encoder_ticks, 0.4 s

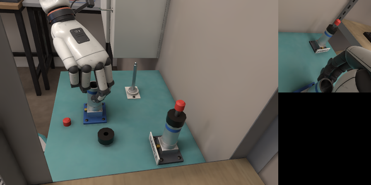R joints 7 -5 116 -45 48 43, 577 -125 96, 1 1 -100, 73 -69 0, 27, tips 12 43 175, 34 93 178, 8 90 177, -14 60 80, -31 59 72. Torso joints 385. Camera 663 -578 450, 8 79 -61, 99 -2 11
2128,1995,3370,1539,2598,2540,27,12,43,175,34,93,178,8,90,177,-14,60,80,-31,59,72,385

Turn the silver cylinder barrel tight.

2106,2012,3352,1485,2657,2614,9,35,71,166,31,76,173,8,79,173,-15,62,79,-30,59,72,385
